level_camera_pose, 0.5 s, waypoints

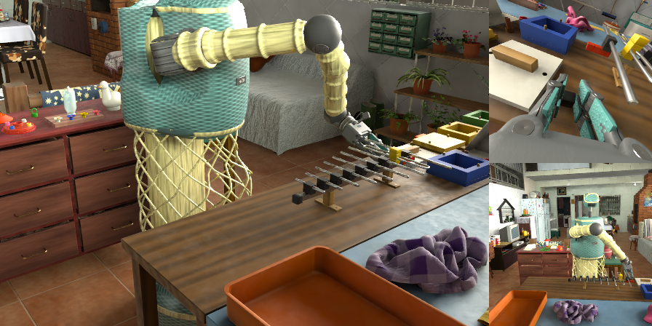R 481 672 1793, 61 45 -65, -73 0 -68, 22. Base. Camera 706, 0 37 93, 100 0 0
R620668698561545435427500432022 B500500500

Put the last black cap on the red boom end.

R621667698558551437427500432010
